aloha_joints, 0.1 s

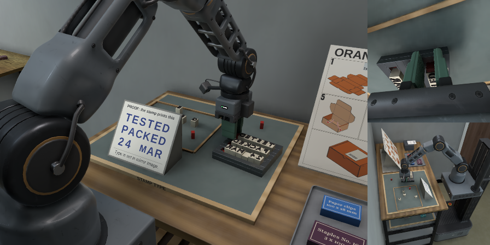R joints 9 42 93 -1 46 86, 553 -82 48, -1 -1 -100, 100 -9 -1, 19. Torso joints 513. Base. Camera -141 -353 469, 75 45 -47, 52 -86 0
[0.162, 0.729, 1.619, -0.010, 0.800, 1.508, 0.20, 0.513, 0.000, 0.000, 0.000]

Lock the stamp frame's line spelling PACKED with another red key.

[0.162, 0.711, 1.610, -0.010, 0.827, 1.502, 0.30, 0.513, 0.000, 0.000, 0.000]
